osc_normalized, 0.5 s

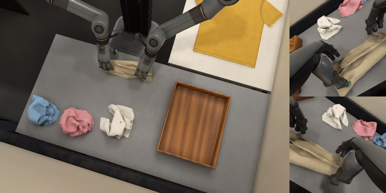R 435 51 69, -12 16 -98, 99 7 -11, 70, tips 17 3 123, 28 90 125, 6 90 125, -16 91 121. L 424 210 66, -11 -17 -98, -99 2 11, 70, tips 16 -3 124, 28 -90 124, 6 -90 125, -16 -90 121. Base. Camera 787 349 1165, -19 -6 -98, -30 95 0

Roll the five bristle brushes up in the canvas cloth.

[0.006, -0.001, 0.022, 0.015, -0.057, 0.000, -0.48, 0.000, 0.000, 0.000, 0.000, 0.000, 0.000, 0.000, 0.000, 0.000, 0.000, 0.000, 0.000, -0.013, -0.001, 0.027, -0.001, -0.051, -0.001, -0.46, 0.000, 0.000, 0.000, 0.000, 0.000, 0.000, 0.000, 0.000, 0.000, 0.000, 0.000, 0.000, 0.000, 0.000, 0.000]
